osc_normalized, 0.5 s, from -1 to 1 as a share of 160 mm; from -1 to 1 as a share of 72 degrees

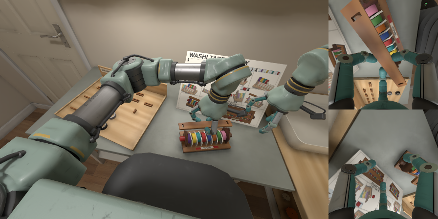R 464 -305 145, -2 6 -100, -27 96 6, 80, tips 0 -28 147, 50 29 147, -50 29 147. L 408 -85 124, -1 4 -100, -95 -32 -1, 32, tips 0 28 133, 19 -11 132, -19 -12 132. Base. Head 12 50. Camera 102 13 546, 63 13 -76, 20 -98 0

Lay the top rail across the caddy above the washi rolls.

[0.000, 0.001, 0.000, 0.000, 0.000, 0.000, -0.14, 0.000, 0.000, 0.000, 0.000, 0.000, 0.000, 0.000, 0.000, 0.000, -0.006, -0.051, -0.051, 0.003, 0.000, -0.006, 0.76, 0.000, 0.000, 0.000, 0.000, 0.000, 0.000, 0.000, 0.000, 0.000, 0.000, 0.000, 0.000, 0.000, 0.000]
